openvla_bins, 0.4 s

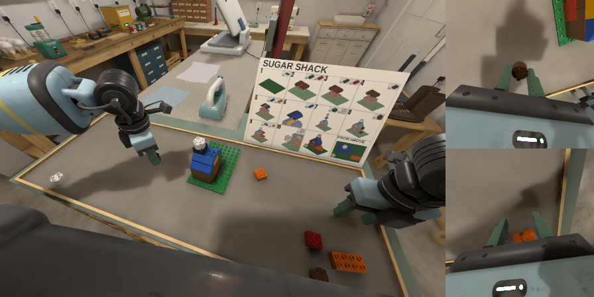R 309 159 355, 0 65 76, 97 20 -17, 51. L -211 25 456, -1 66 75, 53 64 -56, 31. Base. Head 10 49. Camera 441, 0 -66 -75

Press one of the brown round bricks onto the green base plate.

133 131 128 128 128 128 119 128 128 128 128 128 128 0 128 128 128 128 128
